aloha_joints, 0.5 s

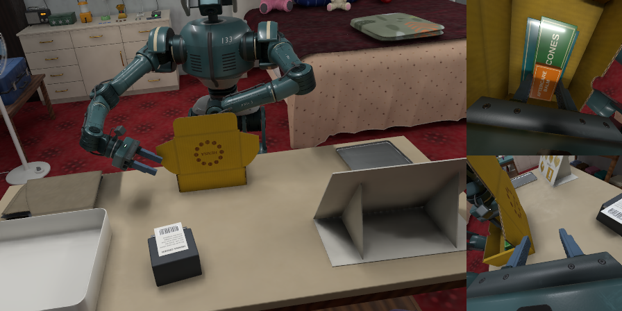R joints 68 33 -66 54 129 -75 -83, 587 -122 953, -3 88 -48, 100 3 -1, 58. L joints 84 23 -104 101 81 -76 4, 410 48 845, 1 0 -100, -97 -23 -1, 44. Torso joints 388. Base. Camera 1601 301 1593, -85 -15 -51, -12 99 -8
[1.475, 0.396, -1.809, 1.770, 1.419, -1.320, 0.063, 0.40, 1.185, 0.569, -1.154, 0.951, 2.257, -1.310, -1.449, 0.53, 0.388, 0.000, 0.000, 0.000]

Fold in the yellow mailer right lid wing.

[1.471, 0.395, -1.812, 1.768, 1.415, -1.315, 0.062, 0.38, 1.151, 0.629, -1.137, 1.046, 2.262, -1.284, -1.438, 0.53, 0.387, 0.000, 0.000, 0.000]
